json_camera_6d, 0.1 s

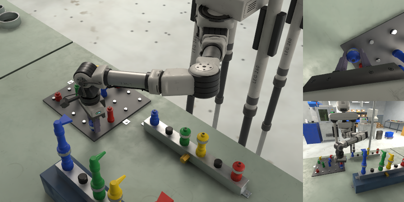R -200 86 1294, 1 74 67, -53 -56 63, 34. Base. Camera 966, 0 -74 -67
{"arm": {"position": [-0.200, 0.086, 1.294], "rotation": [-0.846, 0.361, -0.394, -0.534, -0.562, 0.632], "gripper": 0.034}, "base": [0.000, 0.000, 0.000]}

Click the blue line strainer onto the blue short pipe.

{"arm": {"position": [-0.182, 0.057, 1.269], "rotation": [-0.843, 0.364, -0.396, -0.538, -0.560, 0.630], "gripper": 0.001}, "base": [0.000, 0.000, 0.000]}
